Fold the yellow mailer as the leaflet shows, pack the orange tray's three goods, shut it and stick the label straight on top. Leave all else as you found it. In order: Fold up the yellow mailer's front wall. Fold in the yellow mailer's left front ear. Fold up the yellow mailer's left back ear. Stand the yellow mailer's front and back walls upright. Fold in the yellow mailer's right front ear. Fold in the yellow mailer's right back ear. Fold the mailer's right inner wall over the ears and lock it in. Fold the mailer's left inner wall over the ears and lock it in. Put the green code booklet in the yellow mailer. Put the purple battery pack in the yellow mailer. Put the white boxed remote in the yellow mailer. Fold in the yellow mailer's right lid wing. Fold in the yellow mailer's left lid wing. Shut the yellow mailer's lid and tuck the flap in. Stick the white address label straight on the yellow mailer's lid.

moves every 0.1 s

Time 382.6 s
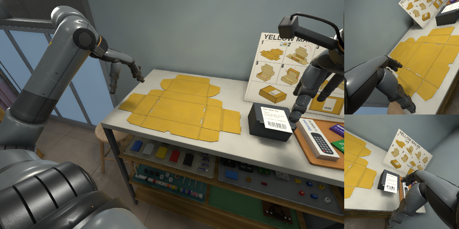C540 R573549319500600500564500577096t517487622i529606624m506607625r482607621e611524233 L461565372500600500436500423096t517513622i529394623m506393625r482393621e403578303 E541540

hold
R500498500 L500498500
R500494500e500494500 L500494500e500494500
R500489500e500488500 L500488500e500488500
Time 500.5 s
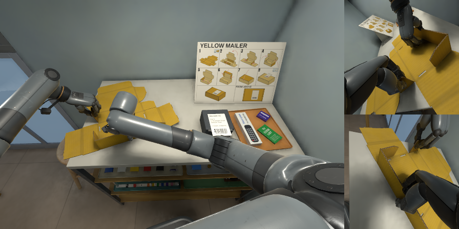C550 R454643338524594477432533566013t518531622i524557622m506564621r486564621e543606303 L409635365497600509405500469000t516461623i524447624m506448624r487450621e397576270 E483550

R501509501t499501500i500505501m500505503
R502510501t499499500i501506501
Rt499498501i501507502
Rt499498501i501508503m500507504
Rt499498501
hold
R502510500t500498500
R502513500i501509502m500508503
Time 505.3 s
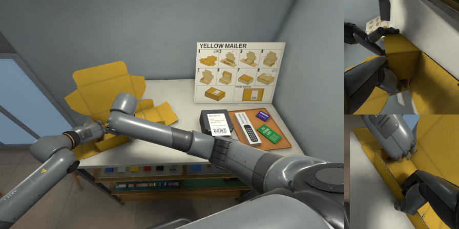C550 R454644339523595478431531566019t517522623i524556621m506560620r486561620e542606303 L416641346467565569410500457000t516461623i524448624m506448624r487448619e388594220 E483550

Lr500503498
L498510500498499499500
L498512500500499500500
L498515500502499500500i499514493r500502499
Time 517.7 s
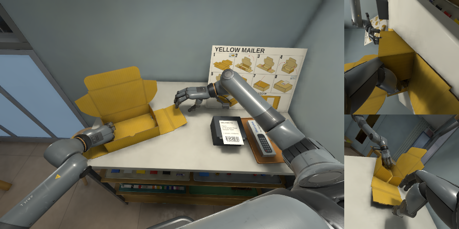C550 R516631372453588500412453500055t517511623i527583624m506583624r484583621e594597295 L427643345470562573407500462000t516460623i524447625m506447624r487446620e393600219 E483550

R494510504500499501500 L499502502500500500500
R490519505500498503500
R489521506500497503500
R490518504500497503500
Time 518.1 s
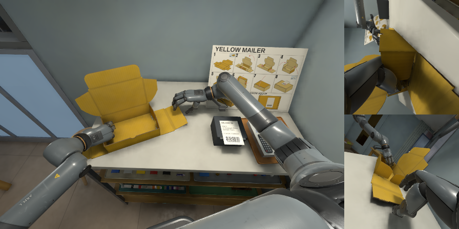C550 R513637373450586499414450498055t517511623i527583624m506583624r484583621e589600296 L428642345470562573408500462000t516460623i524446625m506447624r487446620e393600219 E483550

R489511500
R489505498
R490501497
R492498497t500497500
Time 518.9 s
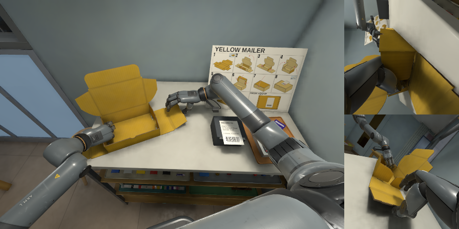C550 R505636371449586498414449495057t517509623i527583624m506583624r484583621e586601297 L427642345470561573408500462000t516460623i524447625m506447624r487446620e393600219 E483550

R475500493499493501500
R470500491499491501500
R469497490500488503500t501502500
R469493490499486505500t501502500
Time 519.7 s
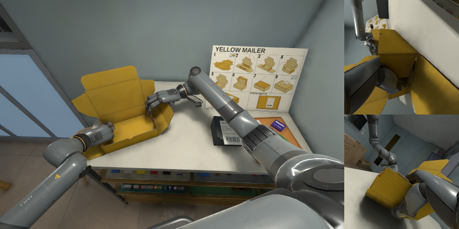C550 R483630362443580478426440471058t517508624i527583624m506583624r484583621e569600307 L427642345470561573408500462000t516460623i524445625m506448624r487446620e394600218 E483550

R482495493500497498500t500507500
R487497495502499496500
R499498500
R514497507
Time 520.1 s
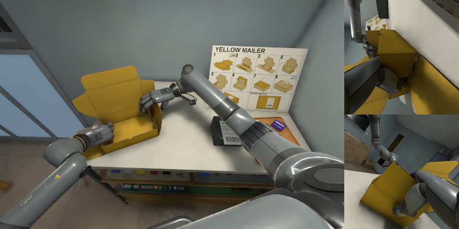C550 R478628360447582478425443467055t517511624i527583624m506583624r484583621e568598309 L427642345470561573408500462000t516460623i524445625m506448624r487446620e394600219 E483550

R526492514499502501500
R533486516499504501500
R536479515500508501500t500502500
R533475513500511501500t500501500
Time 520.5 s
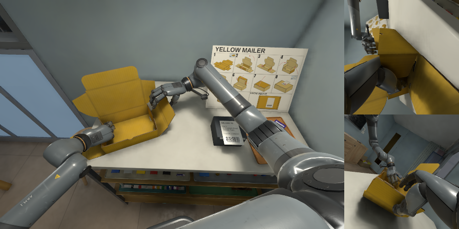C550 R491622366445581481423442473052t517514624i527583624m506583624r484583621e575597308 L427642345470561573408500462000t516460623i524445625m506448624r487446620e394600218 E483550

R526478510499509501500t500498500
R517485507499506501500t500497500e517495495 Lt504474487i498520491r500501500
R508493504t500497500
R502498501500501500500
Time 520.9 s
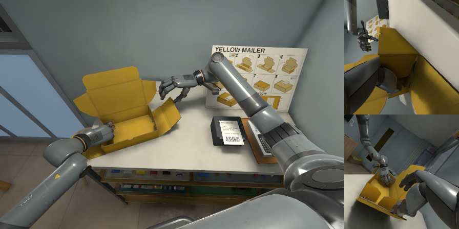C550 R499615370442581486422441481054t517512624i527583624m506583624r484583621e583595305 L427642345470561573408500462000t516459622i524445625m506447624r487446620e393600219 E483550

hold
Rt500499500
R500501501
hold
R500500500
R501500500
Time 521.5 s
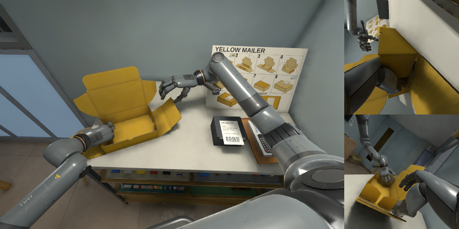C550 R499615369442581487422441481055t517511624i527583624m506583624r484583621e583595305 L427642345470561573407500462000t516460622i524445625m506447624r487447620e393600219 E483550

R501500500
hold
hold
R509506503500502500500 L500506499501500501500
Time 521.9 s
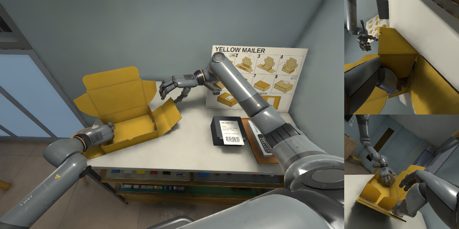C550 R500615369442581487421441482055t517511624i527583624m506583624r484583621e584595305 L427642345470561573407500462000t516459622i524445625m506447624r487447620e393600219 E483550

R520512505500503501500 L500509499502500501500
R532518507499504502500 L500509499502500501500
R539522509499506502500 Lt503475488m500508495r500501500
R534523508500505502500
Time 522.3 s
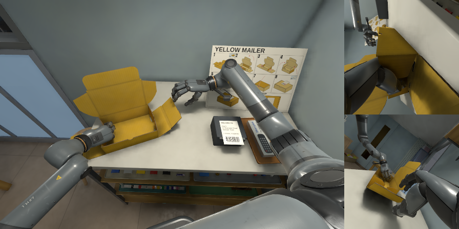C550 R514623373439579491422439488056t517511624i527583624m506583624r484583621e587597301 L427642345470560574408500462000t516460622i524445625m506447624r487447620e394601218 E483550

R526522506500503501500
R513525504499501502500
R502528502499498502500
R494522500500497501500
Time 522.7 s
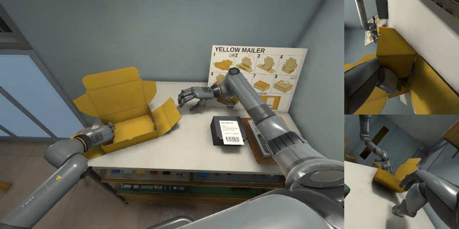C550 R519634374437577490424436488056t517511624i527583624m506583624r484583621e585598300 L427642345470560574408500462000t516460622i524445625m506447624r487447620e394601218 E483550

R489513498500496501500
R481502496500494500500
R473494495500493500500
R470488495500492500500
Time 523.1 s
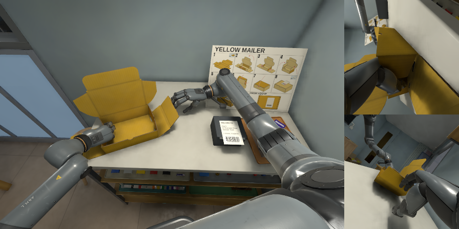C550 R510633371437576485426435481056t517511624i527583624m506583624r484583621e580599303 L427642345470560574408500462000t516460622i524445625m506447624r487447620e394601218 E483550

R470484495500491499500r500499500e489493512
R471482495500491499500t500501500i500499500m500499500
R472485494500493500500
R471488493m500499500
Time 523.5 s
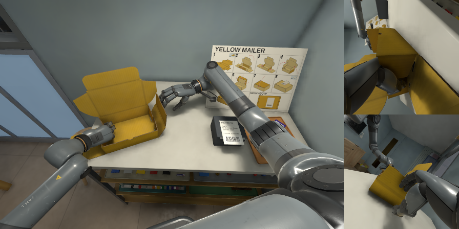C550 R498626368440577478429436472054t517511624i527582624m506582624r484583621e574597308 L427642345470560574408500462000t516460622i524445625m506447624r487447620e394601218 E483550

R472492492500499500500r500499500
R473495492
R473497493r500498500
R474500494500500499500t500504500i500498500m500499500
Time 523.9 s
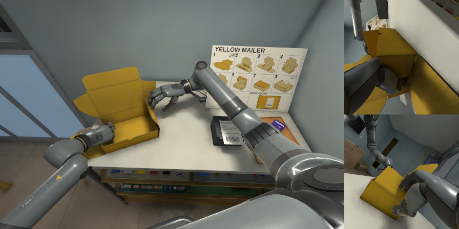C550 R486624364440577477429436472053t517512624i527581624m506581624r484581621e571598308 L427642345470560574408500462000t516460622i524445625m506447624r487447620e394601218 E483550

R475502494500500498500t500509499i500496500m500497500
R477506494502500496500t500513499i499493500m500496500
R479510495503500493500t500498500i500502500m500500501
R483512496504500490500i500505501e498496504
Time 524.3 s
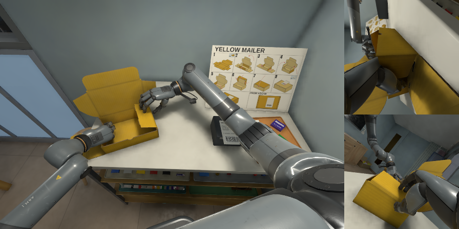C550 R477627362447582479424443470042t517519623i526576624m506579624r484581621e567599309 L427642346470560574408500462000t516460622i524445625m506447624r487447620e394601218 E483550

R487513497504500488500t500493500m500501500r500499500
R492512499505501485500t500498500i500501500
R495510500506501484500t500503500i500497500m500497500r500497500
R497509500507500483500t500507500m500498500r501494500
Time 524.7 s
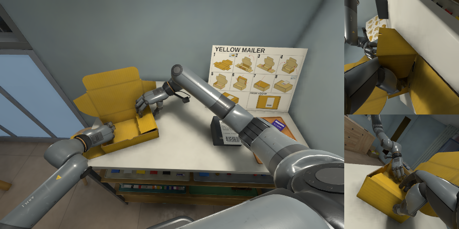C550 R474632361466593487413464466047t517515623i526578625m506579624r485579621e567596311 L427642346470560574408500462000t516460622i524445625m506447624r487447620e394601218 E483550

R499510501507500483500t500507500i500497500
R500512501506500485500
R501514501504500487500t500505500i500496500m500497500r500497500
R501514502504500488500i500496500m500496500r500497500
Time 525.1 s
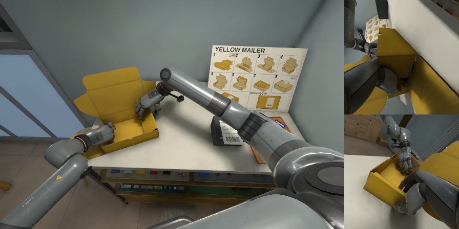C550 R475636361487599495408486464038t517522623i526576625m506577624r485573621e566593314 L427642346470560574408500462000t516460622i524445625m506447624r487447620e394601218 E483550

R501513502504500489500t500504499r500499500
R501510502503500491500t500504499i500496499m500497500r500499500
R501508501502500493500t500504499i500496499m500497500r500499500
R501506501 Lt503476489i498521490r500502500
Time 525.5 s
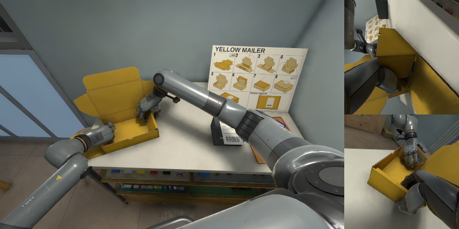C550 R476640362499600500407499464030t517526622i526572624m506573624r485572621e564591316 L427642346470560574408500462000t516460622i524445625m506447624r487447620e394601218 E483550

R501503501501500499500t500502500m500498500r500499500
R501502502t500502500i500498500m500498500r500499500
Rt500503500i500497500m500498500r500498500
R501502502t500504500i500496500m500497500
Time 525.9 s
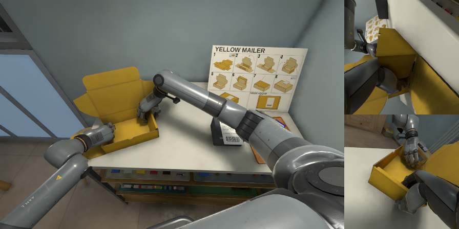C550 R477641362500600500407500464026t517529622i526570624m506571624r485570621e564591316 L427642346470560574408500462000t516460622i524446625m506447624r487448620e394601218 E483550

Rt500505499i500495499m500497499
R501502502t500505499i500495500m500496500r500498499 Lr500502499
R501502502t501506498i500494499m500496499
R502502502t501506498
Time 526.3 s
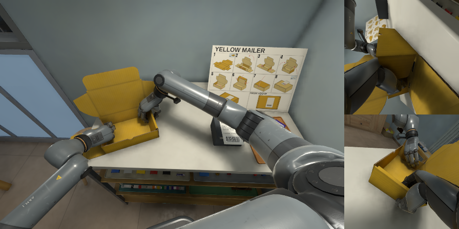C550 R477641362499600500407500464020t517532622i525568624m506569624r485569620e564591315 L427642346470560574408500462000t516460622i524446625m506447624r487448620e394601218 E483550

Rt501508498i499493499m500496499
Ri499493498m500496499
Rt501509498i499492498m500495499r500499500
Rt501510498i499491498m500494499
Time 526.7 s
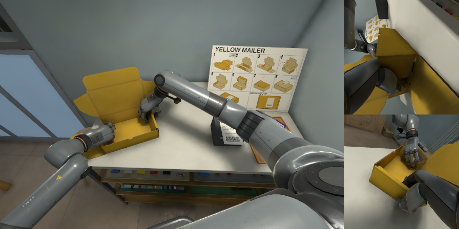C550 R477641362499600500407499464018t517533622i525567624m506568624r486568620e564591315 L427642346470560574408500462000t516460622i524446625m506447624r487448620e394601218 E483550

Rt501511497i499491498
Rt501512497i499490498r500499500
Rt501514495i499489497m500493498
Rt501515495i499489497r500499500
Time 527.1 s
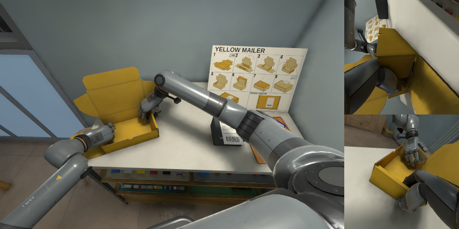C550 R477641362499600500407500464015t517534622i525566624m506567624r486567620e564591315 L427642346470560574408500462000t516460622i524446625m506447624r487448620e394601218 E483550

Rt502515495i499488497m500493498r500498500
Rt502516494
Rt502517494i499488497m500493498r500498500
Rt502518494r500498500
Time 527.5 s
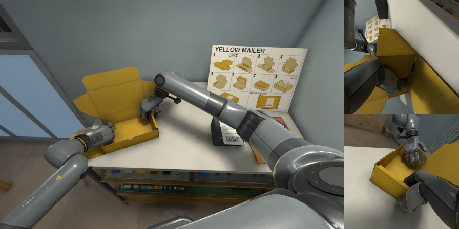C550 R478641362499600500407500464010t517536622i525563624m506563624r486565620e564591315 L427642346470560574408500462000t516460622i524446625m506447624r487448620e394601218 E483550

Rt502519493i499488496m500494498r500498500
Rt503520492i499488496m500494498r500498500
Rt503519492i499489496m500494498r500498500
Rt503519492i499489497r500498500
Rt502516494i499491497m500496499 Lt502480492i499517492m500506497
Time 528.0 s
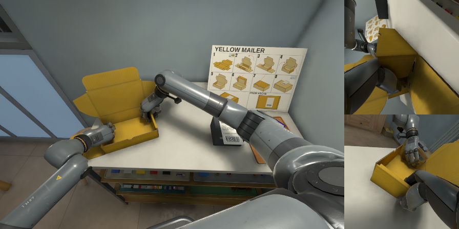C550 R478641363500600500407500464004t517539621i525559623m506560623r486562620e564591315 L427642345469560574408500462000t516460622i524446625m506447624r487448620e394601218 E483550

Rt501506498i500497499m500499500r500500499 Lt501492498i499507498m500502499r500501500
Rt500500499i500501500m500501500r500502500 Lt500501500i500499500m500499500r500499500
Rt500499500i500502500m500502500r500503500
Rt500499500i500502500m500502500r500503501 Lt500501500i500498500m500498500r500498500
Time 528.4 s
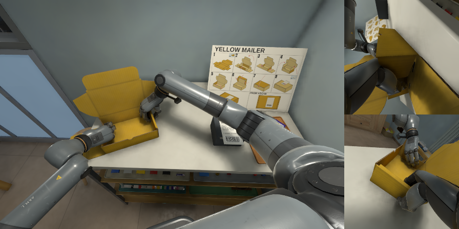C550 R478641362500600500407500464009t517536622i525561623m506562623r486564620e564591315 L427642345470560574408500462001t515463623i524444625m506446624r487448620e394601218 E483550

Rt500499500i500502500m500503500r500504500 Lt500501500i500498500m500498500r500497500
Rt500498500i500503500m500504500r500504500 Lt501504500i501494500m500495500r499493500
Rt500498500i500502500r500502500 Lt501512500i502484500m500489500r499492500
Lt502517499i502481499m500487500r499489501
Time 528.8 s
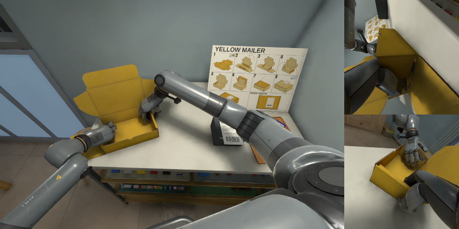C550 R478641362500600500407500464015t517534622i525564623m506566623r486568620e564591315 L427643345470560574407500462016t516470623i525436625m506438624r486440620e394600218 E483550

Rt500499499 Lt502517499i502484498r499490501
Lt501511500i501489499m500494501r499491501
Lt500501501i501494499
Rt500501500 Lt499495501i500500501
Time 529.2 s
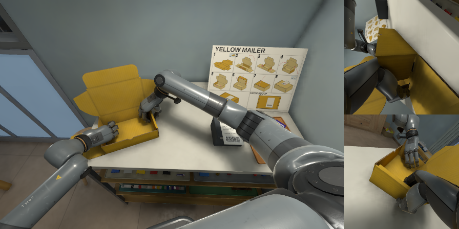C550 R478641362500600500407500464016t517533621i525564623m506566623r486568620e564591315 L427643345470560574407500462038t517482623i526424623m506430625r485430621e394600218 E483550

Li500502502
Lt500499500
Li500503501
Lt500497500i500501500m500501500r500502500
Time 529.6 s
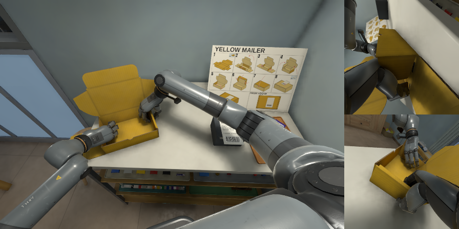C550 R477641362499600500407500464015t517533621i525564623m506566623r486568620e564591315 L427642345470560574407501462035t517479623i526427625m506430625r485430621e394600218 E483550

Lt500490499i500504499m500503499r500504500
Lt501483497i499507499m500505499
Lt501485496i499508498
Rt500495502i500502501m500500501r500499501 Lt501492498i500506499m500504499r500501500
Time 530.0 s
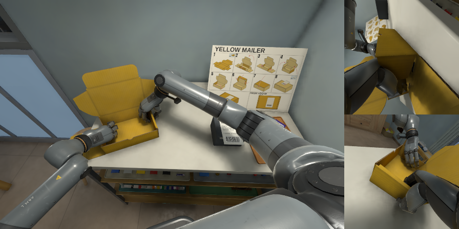C550 R478641362499600500407500464015t517533621i525564623m506566623r486568620e564591315 L427643345470560574407500462014t518464621i525434623m506434624r486433621e394600218 E483550

Rt500498502i500499501m500497501r500496501 Lt500499500i500502500m500502500r500504500
Lt499514503i500496501m500495501r500496500
Rt500502501i500496500m500496500r500494500 Lt499516503i500495501
Rt500503500i500496500m500495500r501494500 Lt499515503i501494502
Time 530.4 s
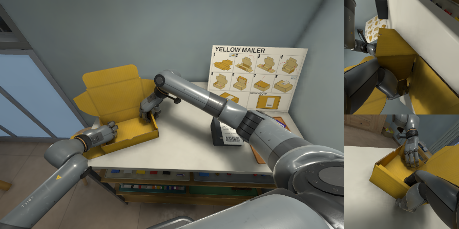C550 R478641362500600500407500464014t517532623i525562624m506562624r486562621e564591315 L427643345470560574407500462028t517476623i525433624m506431624r485431621e394600218 E483550

Rt500504500i500496500m500495500r501494500 Lt500510501
Rt500504500i500496500m500495500r501494500 Li500495501
Rt500504500i500496500m500495500r501494499 Lt500502500i500494501
Rt500498500i500496500m500499500r500499499 Lt500499500
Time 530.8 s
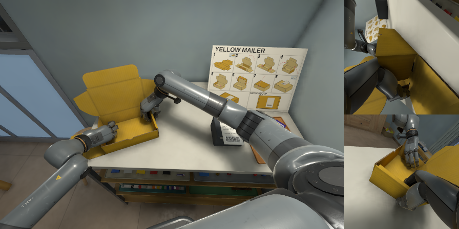C550 R478641362499600500407500464007t516534624i524558625m506557625r487557622e564591315 L427643345470560574407500462036t517483624i525431625m506430625r485430621e394600218 E483550

Ri500495500m500501500 Lt500497500
Rt501506498i500498499m500498499r500498499 Lt500496500
Rt502519495i499492497m500494498 Lt500495500i501494501
Rt503529489i499486493m500491496r500497499
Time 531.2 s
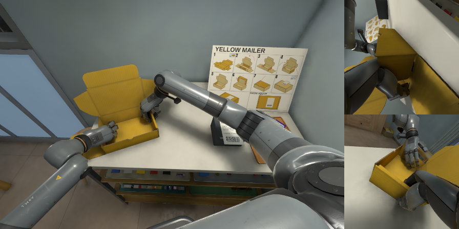C550 R478641362500600500407500464005t517535623i524556625m506557625r487557621e564591315 L427643345470560574407500462032t517479624i526431625m506430625r485430621e394601218 E483550

Rt504531487i499484493m500491496r500495498 Lt500496499
Ri499483492m500490495 Lt500497499
Lt500497499
L500506500
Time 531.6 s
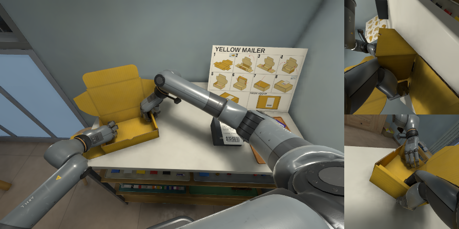C550 R478641362500600500407500464003t516536623i524556624m506556624r487557621e564591315 L427643345470560574407500462029t517476623i526430625m506430625r485430621e394601218 E483550

L500498499
L501488498
L502476498i500501500
L504469497i500504499
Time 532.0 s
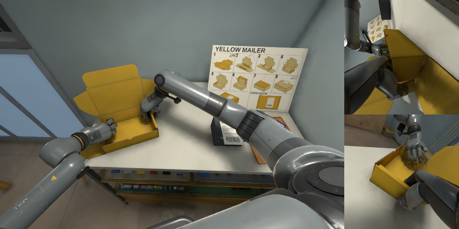C550 R478641362500600500407500464003t516536623i524556624m506556624r487556621e565591315 L428635344469559575407500462031t517475623i526426625m506430625r485430621e393599217 E483550

L510464495t500501500
L517458494500500500500
L521458493498500499500i500501500
L521461493497501497500
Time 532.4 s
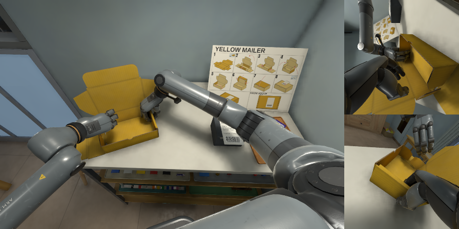C550 R478641362500600500407500464003t516536623i524556624m506556624r487556621e564591315 L435618342470561574407501462030t517476623i526430625m506430625r485430621e390596218 E483550

L518475496494502493500e494492512
L514490498490502489500
L512498500488503488500
L511500500487503488500
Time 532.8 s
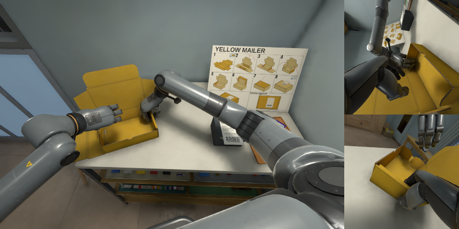C550 R478641362500600500407500464003t516536623i524556624m506556624r487556621e565591315 L442613341483574565407510464030t517476623i526430625m506430625r485430621e387592224 E483550

L510500500487503487500
L510500500488503487500
L510501500488502488500
L510501500487502488500
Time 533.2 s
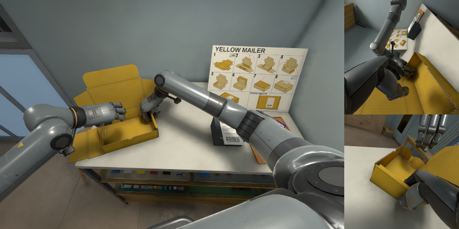C550 R478641362500600500407500464003t516536623i524556624m506556624r487556621e565591315 L447614340501587550409521464030t517476623i526430625m506430625r485430621e385588230 E483550

L511500501488503487500
L510500501488503487500
L510501500488502488500
L510501500488503488500
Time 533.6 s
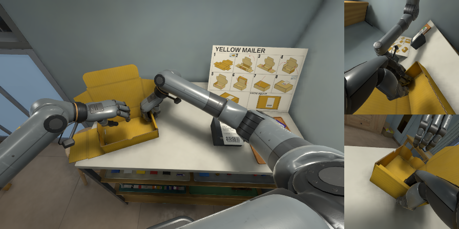C550 R478641362500600500407500464003t516536623i524556624m506556624r487556621e565591315 L453615340520592533413532463030t517476623i526430625m506430625r485430621e386588235 E483550

L510501501488503487500
L511502502488502487500
L515504502493503486500
L519506503499504484500
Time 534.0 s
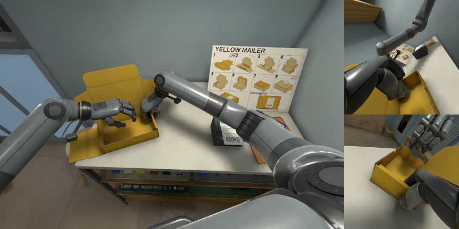C550 R478641362500600500407500464003t516536623i524556624m506556624r487556621e565591315 L460616340541589519419545462030t517476623i526430625m506430625r485430621e390592240 E483550

Rt505530486i499484493r500495498 L522509504503504484500
L524510505505503484500
L525512506506502487500
L525512507505502490500
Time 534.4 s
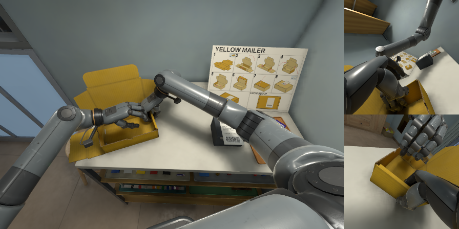C550 R478641362500600500407500464003t516536623i524556624m506556624r487556621e565591315 L471620342560577523430564470030t517476623i526430625m506430625r485430621e399602241 E483550

L522512507502501494500
L518511507501500498500
L511507504
hold
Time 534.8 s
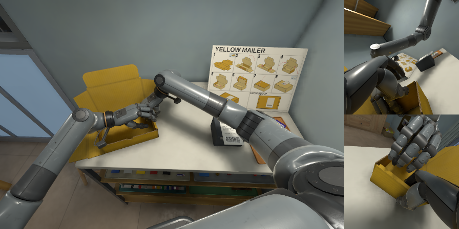C550 R478641362499600500407500464003t516536623i524556624m506556624r487556621e564591315 L478624345563574524432567471030t517476623i526430625m506430625r485430621e405606244 E483550

hold
L499500500
hold
Rt504525490i499488495m500492497 L500503499500501500500
Rt503520492i499491496m500493497r500496498 L502510497501502501500
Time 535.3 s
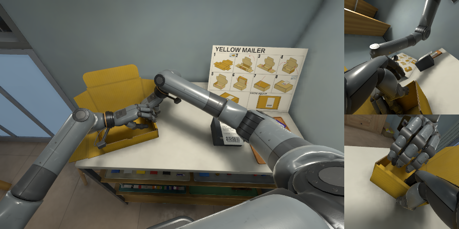C550 R478641362500600500407500464004t516536623i524556624m506556625r487556621e564591315 L478625344563574523431567472030t517476623i526430625m506430625r485430621e405606244 E483550

R500501500t503517494i499493497m500494498 L502514496501502501500
Rt502515495i499494498r500497499 L502511498
R500502500t502513496m500495498 L501508500
R500503500t502512496r500498499 L500510500
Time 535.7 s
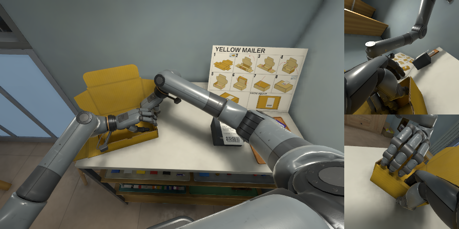C550 R478642362499600500407500464004t517536624i524557625m506556625r487556621e564591315 L478630344563574523430567474030t517476623i526430625m506430625r485430621e407607244 E483550

R500504500t502511496 L499511500
R500506500t502511497i500495498m500496498 L499511500
R501507500 L498512500
R501507500t501511497 L498514500
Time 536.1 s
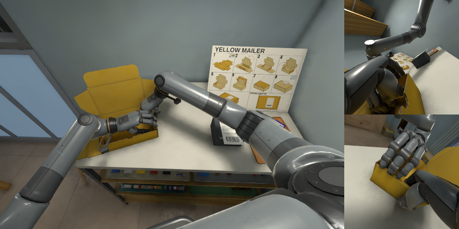C550 R477642363499600501407500464005t517535624i524556624m506556624r487556620e564592316 L478633344563574524431568475034t517476623i526426625m506426625r485428621e408608245 E483550

R501508500i500496499 L497517500i500504500m500504500
L497519499
R500508501t502510497r500499500 L496521499498500502500i499508499m500507499r500504499
L496523500i499510499m500510499r500506499
